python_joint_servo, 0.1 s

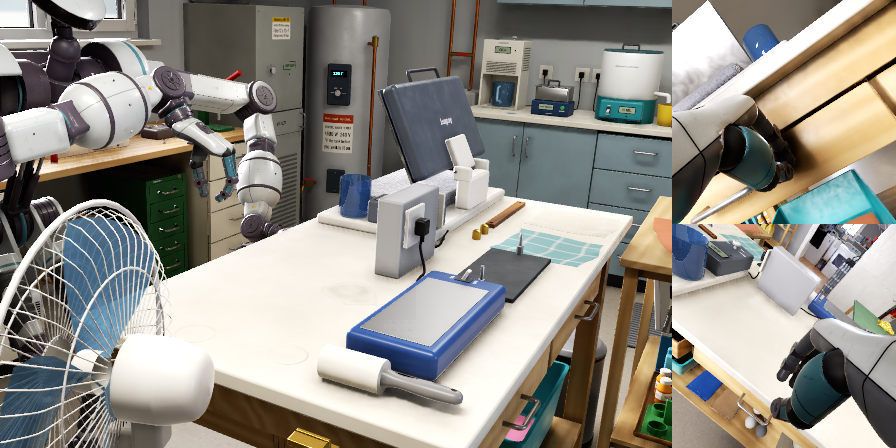R joints 112 32 -78 129 54 -92 76, 594 54 1021, 0 0 -100, 96 28 0, 26, tips 21 35 153, 29 81 155, 6 81 155. L joints 80 81 -112 111 -64 -68 144, 583 496 724, 76 9 -64, -64 -7 -77, 0, tips 21 -50 153, 30 -65 154, 6 -61 153. Torso joints 411. Base. Camera 1736 -1076 1417, -55 78 -28, 81 58 4
right.servo_j([1.957, 0.557, -1.365, 2.245, 0.941, -1.605, 1.329])
right.gripper.move(0.026)
right.move_thumb(0.021, 0.035, 0.153)
right.move_index(0.029, 0.081, 0.155)
right.move_middle(0.006, 0.081, 0.155)
left.servo_j([1.403, 1.413, -1.959, 1.945, -1.126, -1.184, 2.520])
left.gripper.move(0.000)
left.move_thumb(0.021, -0.050, 0.153)
left.move_index(0.030, -0.065, 0.154)
left.move_middle(0.006, -0.061, 0.153)
torso.move(0.411)
base.move(0.000, 0.000, 0.000)

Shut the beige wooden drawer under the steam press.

right.servo_j([1.955, 0.558, -1.366, 2.245, 0.940, -1.603, 1.329])
right.move_thumb(0.022, 0.035, 0.153)
right.move_index(0.030, 0.081, 0.155)
right.move_middle(0.006, 0.082, 0.155)
left.servo_j([1.457, 1.391, -1.991, 1.916, -1.102, -1.164, 2.523])
left.move_thumb(0.022, -0.052, 0.152)
left.move_index(0.030, -0.064, 0.154)
left.move_middle(0.006, -0.063, 0.154)
